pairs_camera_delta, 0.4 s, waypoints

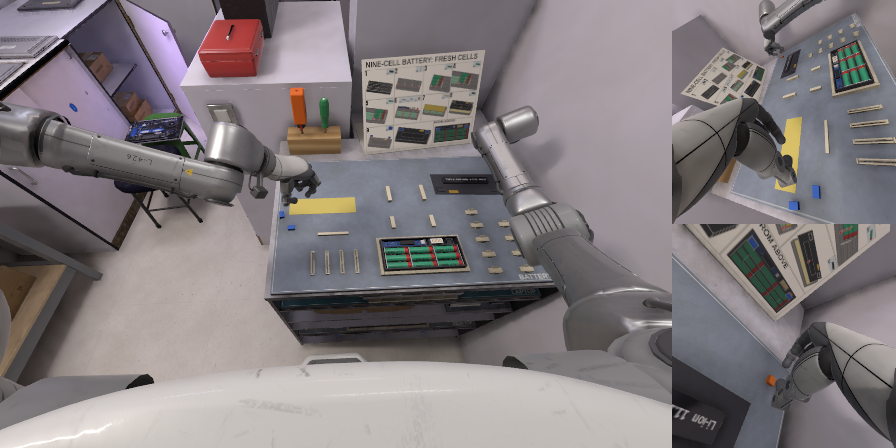R 549 -230 877, 42 55 73, 9 -82 57, 10, tips 17 32 122, 18 70 124, 7 47 80, -11 43 71. L -89 -65 657, 0 55 84, -84 46 -30, 10, tips 17 -32 122, 18 -69 124, 7 -47 80, -11 -43 71. Base. Camera 661, 0 -55 -84

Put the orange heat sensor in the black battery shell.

R: position x=+14 y=+18 z=+24 rotation rx=-0.1 ry=-0.8 rz=-1.2 grip=+1 thumb thumb_x=+0 thumb_y=+0 thumb_z=+0 index index_x=+0 index_y=+0 index_z=+0 ring ring_x=+0 ring_y=+0 ring_z=-1 | L: position x=+0 y=+0 z=+0 grip=+1 thumb thumb_x=+0 thumb_y=+0 thumb_z=+0 index index_x=+0 index_y=+0 index_z=+0 middle middle_x=+0 middle_y=+0 middle_z=+0 ring ring_x=+0 ring_y=+0 ring_z=+0 | base forward=+0 left=+0 turn_left=+0.0
